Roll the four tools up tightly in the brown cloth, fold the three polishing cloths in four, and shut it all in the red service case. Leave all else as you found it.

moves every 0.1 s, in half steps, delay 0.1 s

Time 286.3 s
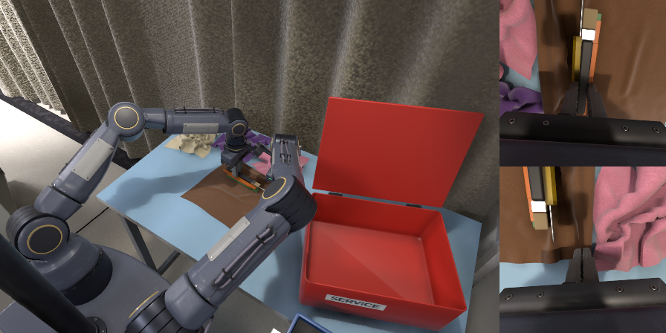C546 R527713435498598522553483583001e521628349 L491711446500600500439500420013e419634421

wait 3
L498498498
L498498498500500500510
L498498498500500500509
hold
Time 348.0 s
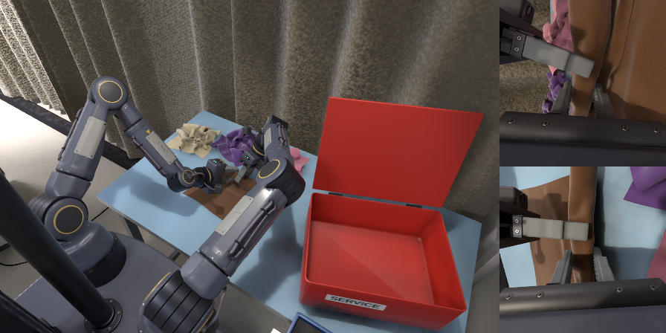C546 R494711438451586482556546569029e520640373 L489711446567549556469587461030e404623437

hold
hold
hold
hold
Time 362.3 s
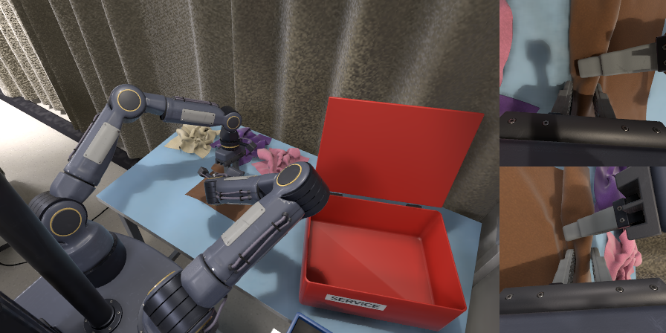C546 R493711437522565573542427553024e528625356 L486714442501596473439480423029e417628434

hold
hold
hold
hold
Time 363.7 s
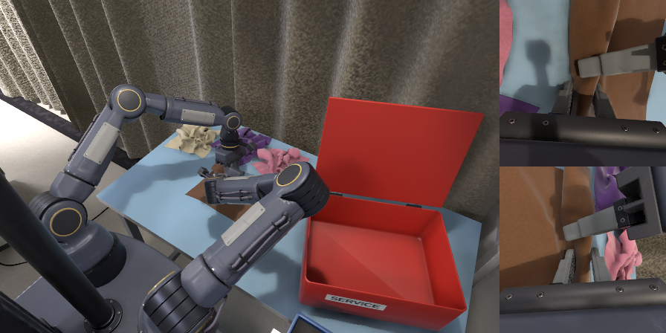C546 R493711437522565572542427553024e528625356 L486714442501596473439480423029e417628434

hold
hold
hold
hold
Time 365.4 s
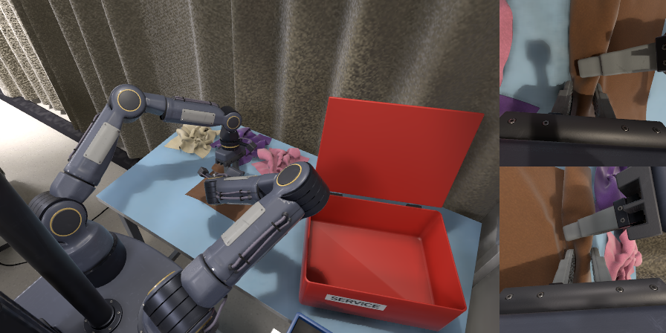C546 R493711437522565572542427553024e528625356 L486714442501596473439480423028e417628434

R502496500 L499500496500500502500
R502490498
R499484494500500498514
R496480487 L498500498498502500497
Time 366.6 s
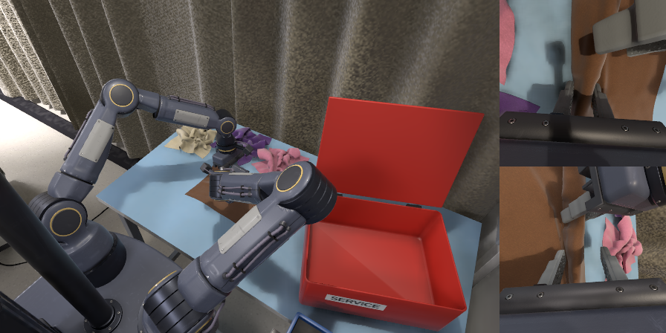C546 R496702427517573566547435560052e527613343 L486715442510598485438494422026e414623433

R516486485477500518503 L498500498523500482500
R515492491477502518500 L498500498521500482500
R511492496477502518500 L498498498521500482500
R508494499475500521500 L497498496522500484500
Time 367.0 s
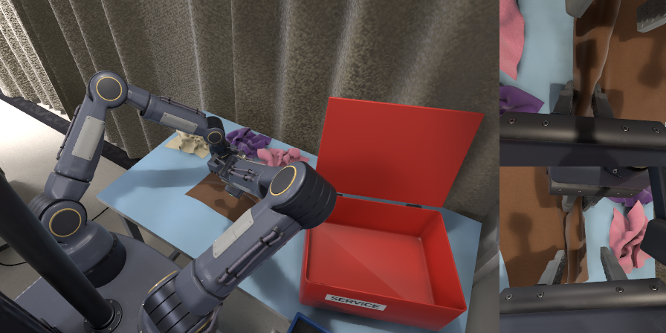C546 R500699425507585552556454569052e525606336 L486714442524597503439517423025e408613428

R504496501475500521500 L497496496522500484500
R501496504475500521500 L498496498520500484500
R497496509475498519500 L498494498521500482500
R498496511477498518500 L498494498522500484500
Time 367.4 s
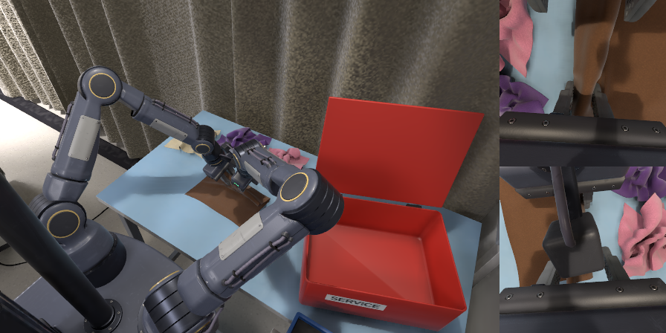C546 R501699426494593536561475576055e530612338 L486714441535592517442535427025e409606421

R496498511477500518500 L498494498520500484500
R495498507482500515500 L500494498516500487500e542472438
R493500507486500511500 L500494498512500490500
R495500505489500508500 L497506492509500492500
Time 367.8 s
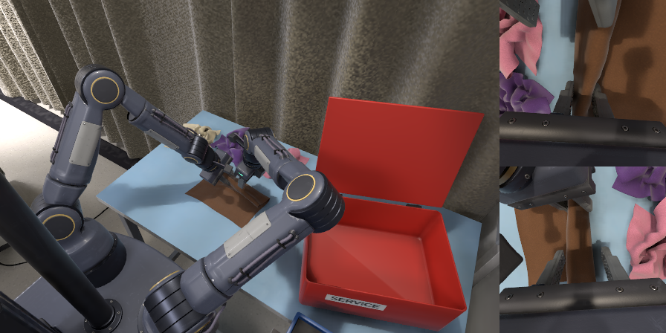C546 R500698428483596523562492578055e532618343 L486713441543586527446549432025e417599408

R493500505489500508500 L495506493509500492500
R493500507488500510500 L497496494513500492500e608512353
R490502512482500515500 L498492498518500487500
R488504514479500518500 L500490502523500482500
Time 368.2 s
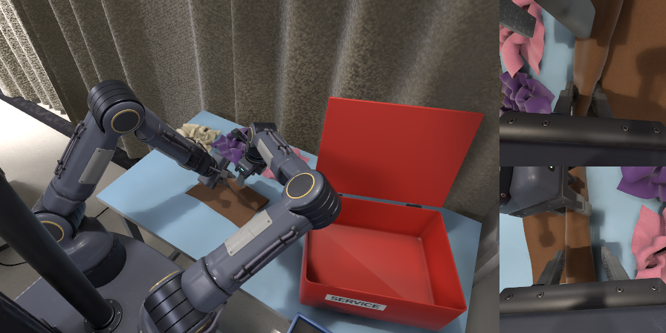C546 R499699430475596513562505578055e532623348 L486713440549580534449558436025e437601381

R486504515477500518500e498548547 L499490504527500479500
R488506514477500518500 L496492503527500479500
R490508512479500518500 L496492501525500479500
R494510511478500516500 L498494500525500481500
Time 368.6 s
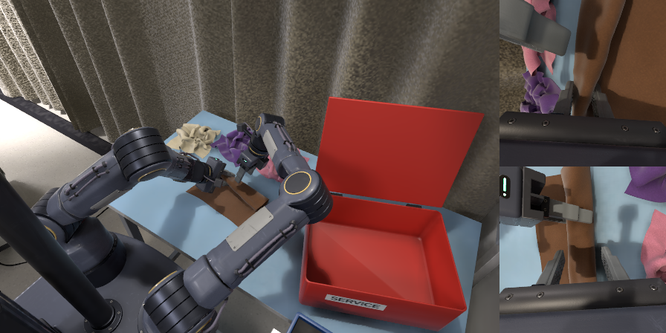C546 R497700432464593499560524576055e531630355 L486712440559567545457573447025e449610365

R492508512480500514500 L498494498523500482500
R493506509482500513500 L495496497520500484500
R495504505488500510500 L496496499514498487500
R496502503493502505500 L498496498509500492500
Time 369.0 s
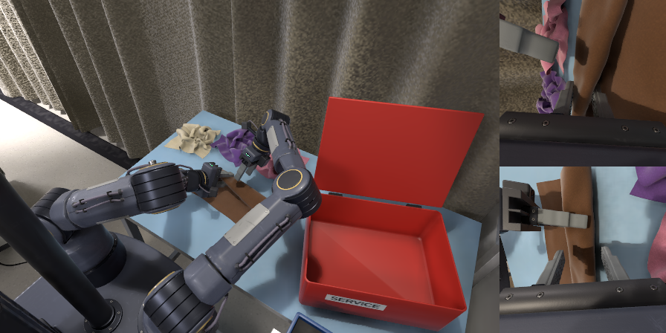C546 R496702435454588486557541572055e528639365 L485711440566551555467585460025e457625353

hold
hold
hold
hold
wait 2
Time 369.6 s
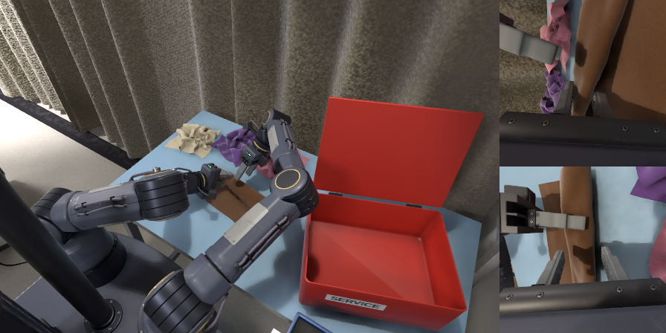C546 R496702435453587486557542571055e527640366 L485711440567550555468586461025e458626353

hold
hold
hold
hold
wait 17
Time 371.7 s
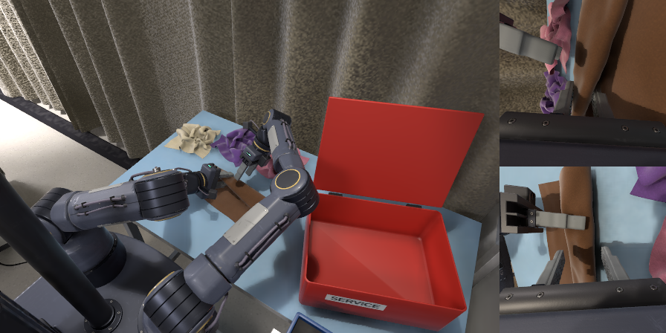C546 R496702435453587486557542571055e528640366 L485711440567550555468586461025e458626353

hold
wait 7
R494502499500500500503
R489508498
R483514495500498500500
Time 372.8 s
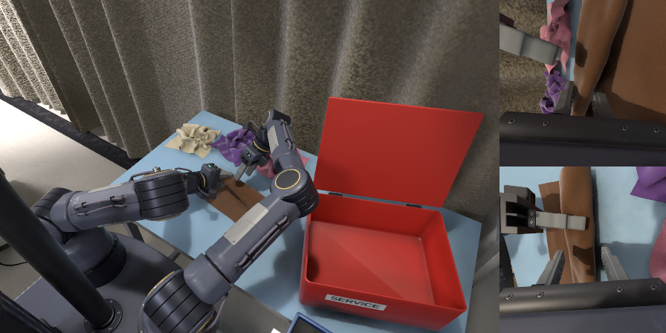C546 R495703435453587486557542571055e528640366 L485711440567550555468586461025e458626353

R481518493
R483520495
R485522495
R485522496
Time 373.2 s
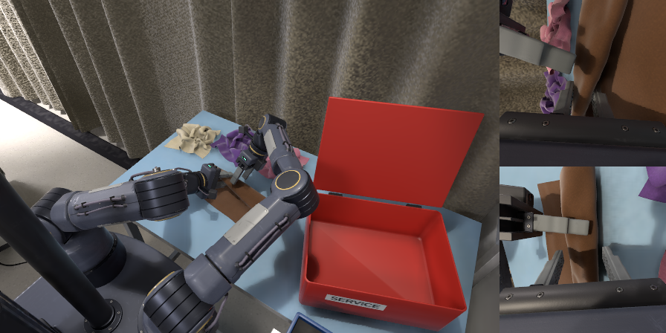C546 R492707434453587485556542571058e528641366 L485711440567550555468586461025e458626353

R485522495
R489516496
R491510497
R494504499
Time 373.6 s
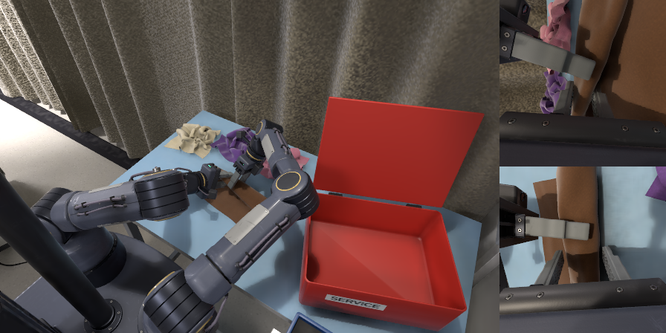C546 R490711433453587485556542571058e528642366 L485711440567550555468586461025e458626353

hold
R498498498
R498498498500500500497
hold
hold
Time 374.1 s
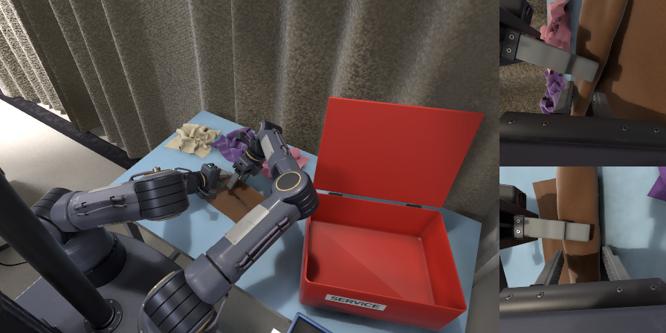C546 R490711433453587485556542571056e528642366 L485711440567550555468586461025e458626353

R498498498502500500497
hold
R498498500500500500497
hold
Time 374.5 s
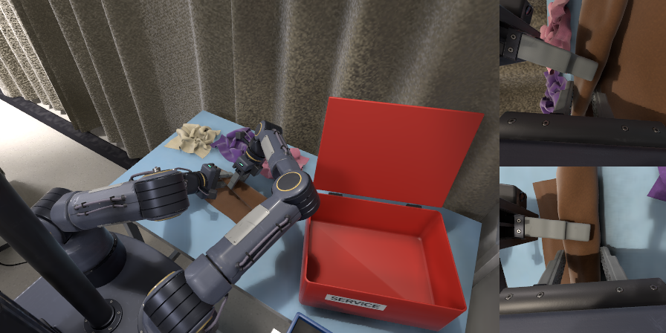C546 R490711433453587486556542571049e528642366 L485711440567550556468586461025e458626353

R498500500500500500497
hold
R500498498
R500498498500500498497
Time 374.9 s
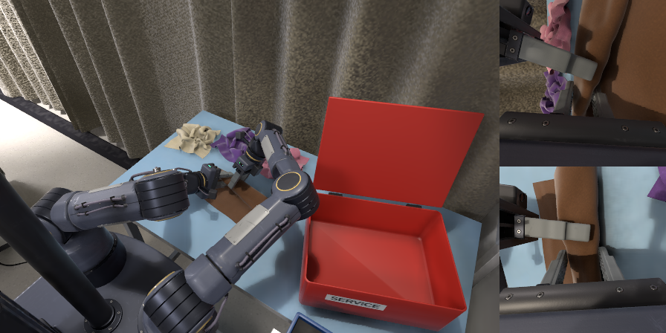C546 R490711433453587485556542571046e528643366 L485711440567550556468586461025e458626353

hold
R498500500500500500497
hold
hold
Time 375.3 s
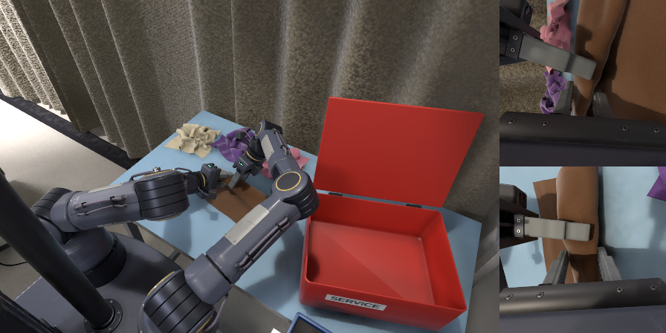C546 R490711433453587485556542571043e528643366 L485711440567550555468586461026e458626353

R498498498500502498497
hold
R496498499500500500500
hold
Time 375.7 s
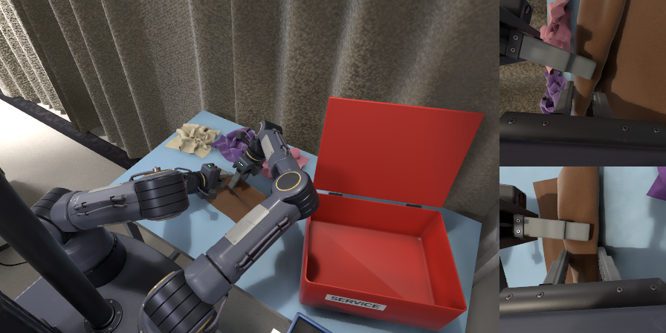C546 R490711433453587485556542571042e528642366 L485711440567550555468586461026e458626353

hold
hold
hold
hold
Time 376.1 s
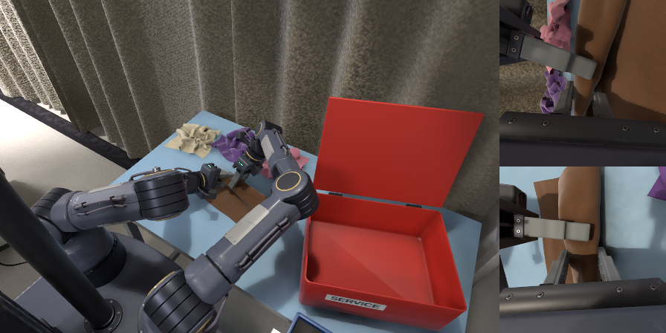C546 R490711433453587485556542571041e528642366 L485711440567550555468586461026e458626353

R498500500502500500497
hold
hold
R498498498500500500497
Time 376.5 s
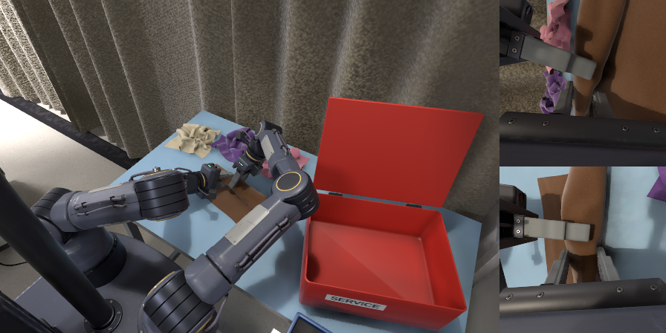C546 R490711433453587486556542572039e528642366 L485711440567550555468586461026e458626353

hold
hold
hold
hold
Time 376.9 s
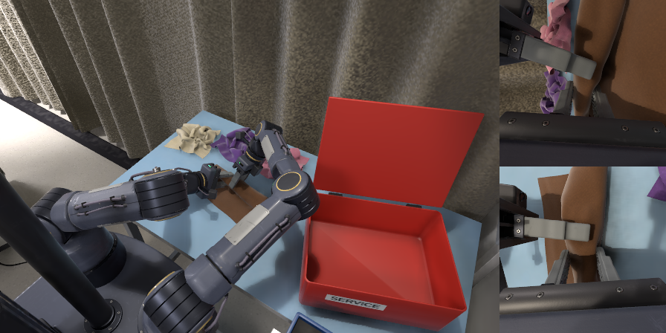C546 R490711433453587486556542571038e528642366 L485711440567550555468586461026e458626353

hold
hold
hold
hold
hold
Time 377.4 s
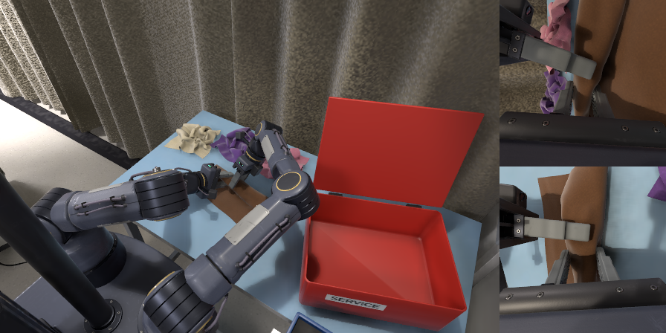C546 R490711433453587486556542571038e528642366 L485711440567550555468586461026e458626353

hold
hold
hold
hold
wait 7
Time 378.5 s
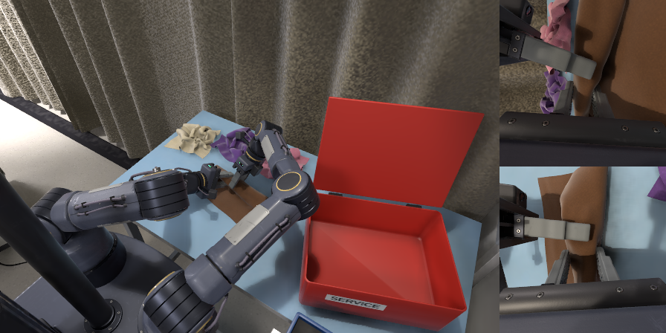C546 R490711433453587486556542571038e528642366 L485711440567550555468586461026e458626353

hold
hold
hold
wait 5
L498498500500500500512
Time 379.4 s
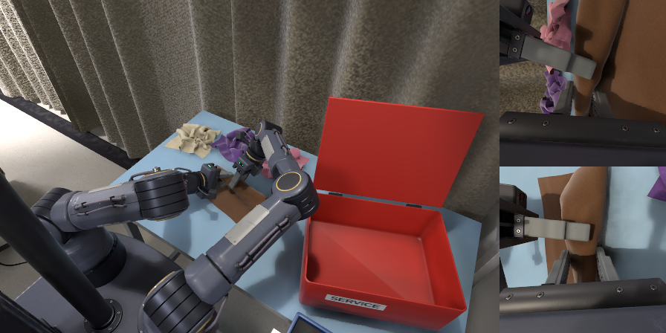C546 R490711433453587486556542571038e528642366 L485711440567550555468586461026e458626353

R496500501 L498496500e501504496
R496500501500502498500 L498494500500500500513e501502494
L495490497e497494496
L490484492500500498514
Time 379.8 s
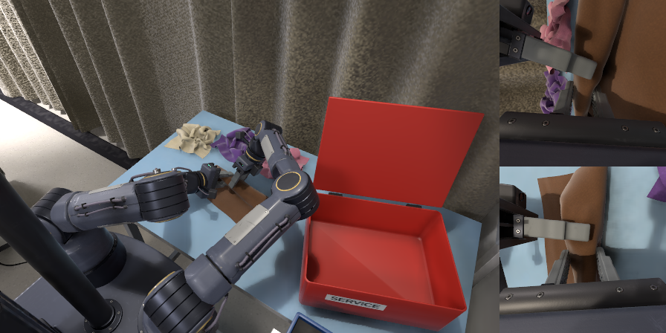C546 R490711433453587486557542571036e528642366 L485710440567550555468586461031e458626352

R498502498498500500497 L483484487
R498502498 L481484485500500500505
R498502498502500500500 L478484488500498502500
R498502498506500497500 L476484490499496504507
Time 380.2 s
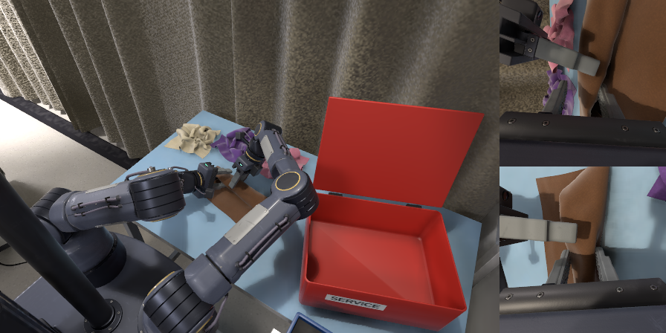C546 R489712433453587485557543571036e528643366 L483707438567550555468586461045e456624351

R500504498509500492500 L469484495495494509500
R498506500512500490497 L464484502491490516506
R498506500516500487500 L459484507487486520500
R498506498518500485497e509480480 L459484507488486524500
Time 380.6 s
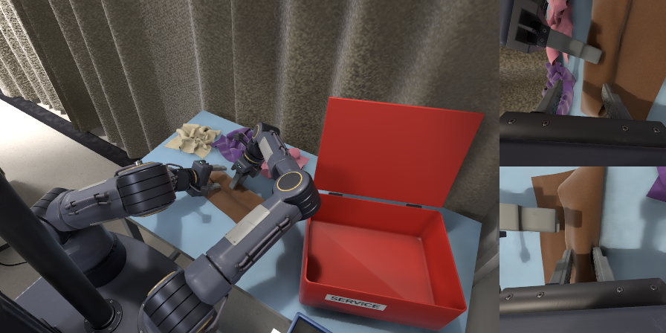C546 R489713433458590491559534573031e529639364 L476704437559558556464582455058e449612350

R500506498520500484500 L463486509486486525500
R500508498520500484497 L471488509484488525500
R500510498519500482500 L478490512482490525500
R498510498519500482500 L484490511482492525500
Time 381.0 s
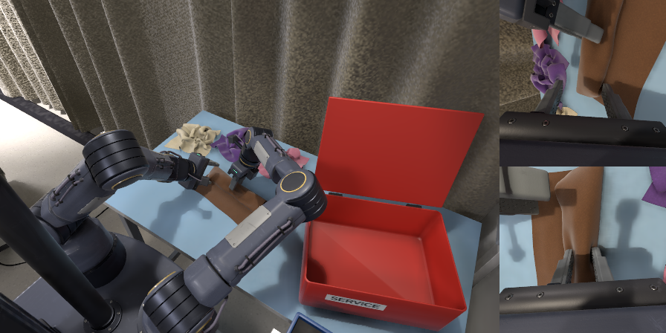C546 R489713433468595504561518577028e530633359 L469702439543572554455569444058e435597360

R500510498519500482500 L488490512482494523500
R500510498520500484500 L492486514482494523500
R500510500522500484500 L496486513479496522500
R500510500521500482497 L502486510479498520500
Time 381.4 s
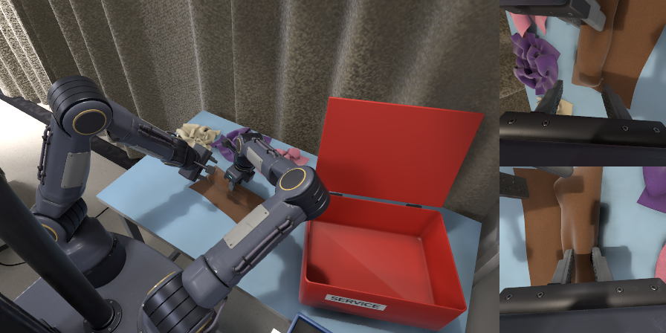C546 R489713433478596517562500578027e530627355 L468699442527585546447553434058e414587387

R500510498519500482500 L505492503475500521500
R502510498519500482500 L510494498473502519500
R502510500519502482500e485474496 L512496498473502517500
R502508500519500482497e482474499 L514496498472500515500
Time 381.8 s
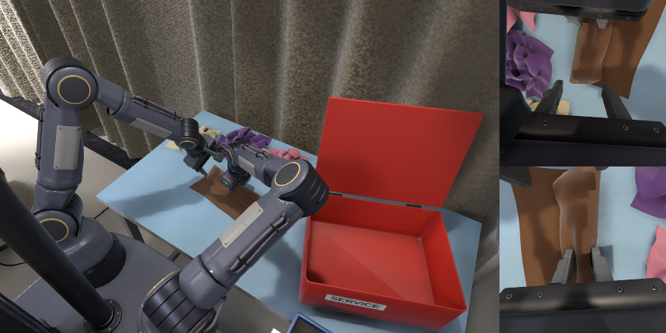C546 R489712433490595531561482577025e526619353 L469698443515594530441533426058e408591401

R502508500519500482500 L516498497472500515500
R502506500521500482497 L518500497472502513500
R502506500521500482500 L519502495471502511500
R502506498521500482500 L519502495471500509500
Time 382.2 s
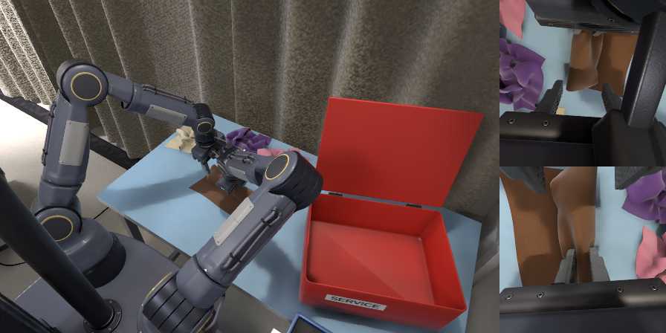C546 R489712433500590544558464573020e520612353 L473698443505599510438511422058e411597410

R502506498521500482500 L519502495471500509500
R499506496516500487500 L515502495477500506500
hold
R502508498 L502498498496500501500
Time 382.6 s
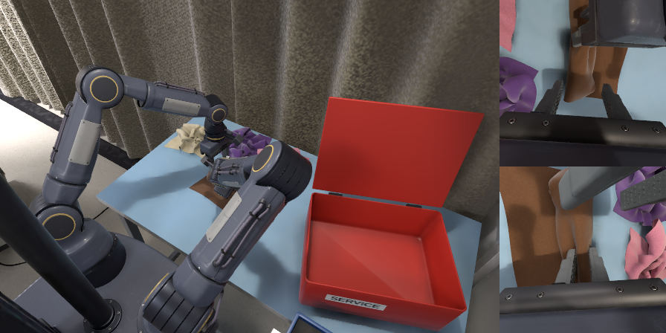C546 R489711433508583555554450568019e517609353 L476698442500600492438494422058e415603415

hold
R502510500500502498500
hold
hold
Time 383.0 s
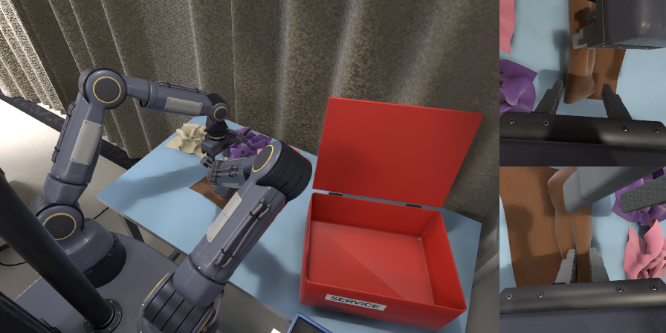C546 R489711433509583555554449567019e517609354 L477698442499600491438493422058e415603416

R500500498500500500500
hold
R500500500
hold
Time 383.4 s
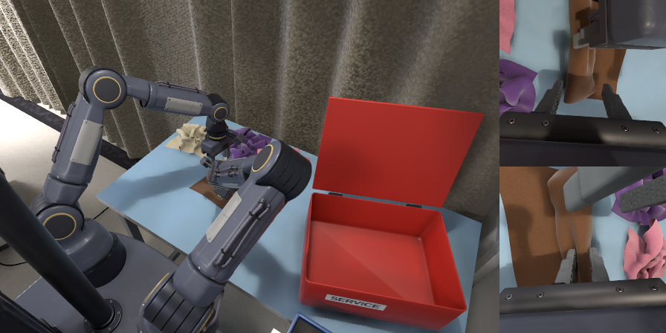C546 R489711433509583555554449567020e517609353 L477698442499600491438493422058e415603416

hold
hold
hold
hold
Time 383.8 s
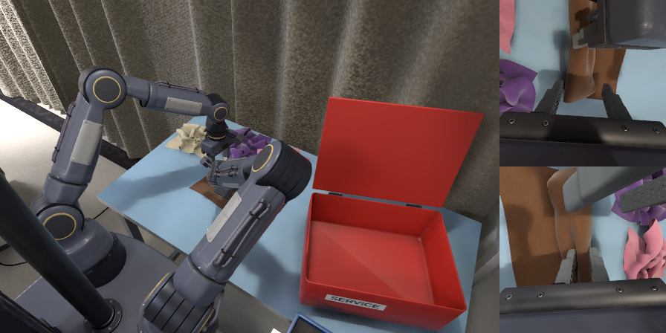C546 R489711433509583555554449567020e517609353 L477698442499600492438493422058e415603416

hold
hold
hold
hold
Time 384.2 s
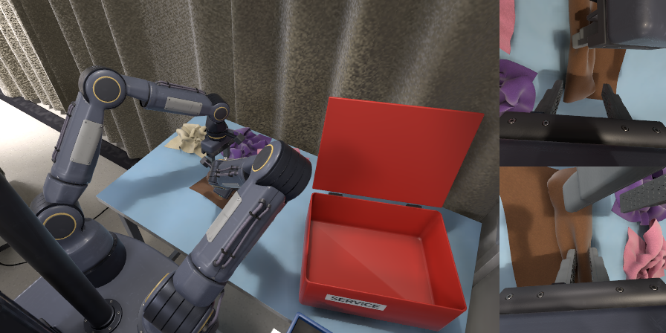C546 R489711433509583555554449567020e517609353 L477698442499600492438493422058e415603416

hold
hold
hold
hold
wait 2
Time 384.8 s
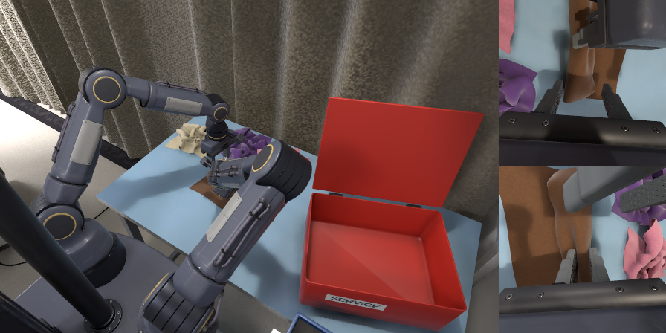C546 R489711433509583555554449567020e517609353 L477698442499600492438493422058e415603416

hold
hold
hold
hold
hold
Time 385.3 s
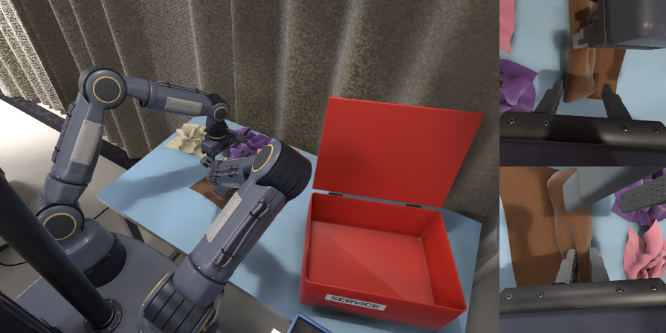C546 R489711433509583555554449567020e517609353 L477698442499600492438493422058e415603416

hold
hold
hold
hold
hold
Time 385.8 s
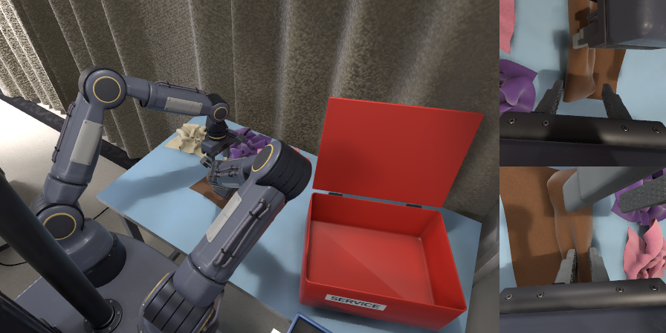C546 R489711433509583555554449567020e517609353 L477698442499600492438493422058e415603416

hold
R500500500500500500512
hold
hold
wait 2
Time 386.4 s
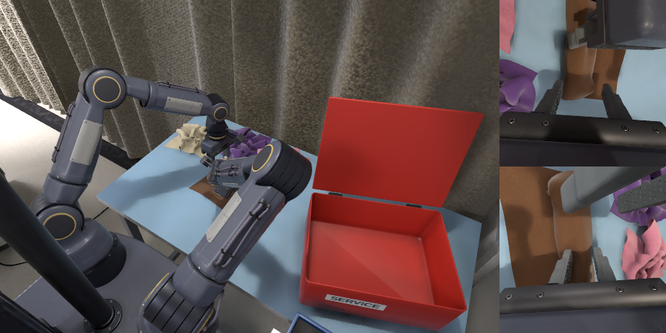C546 R489710433509583556554449567031e517609353 L477698442499600492438493422058e415603416

hold
hold
hold
R498506498e521522502
